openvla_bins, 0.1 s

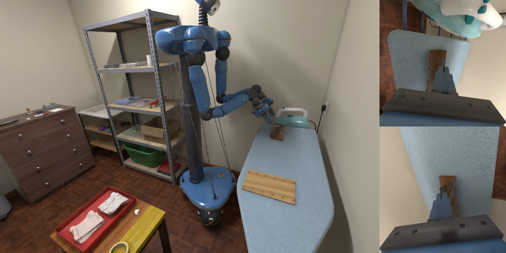R 541 -30 1141, 59 81 3, -64 44 63, 2. L 625 -95 1269, 59 81 2, 63 -44 -64, 2. Base. Camera 1476, -8 -91 -41

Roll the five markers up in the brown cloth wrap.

134 129 124 132 125 134 1 135 129 125 131 126 133 0 128 128 128
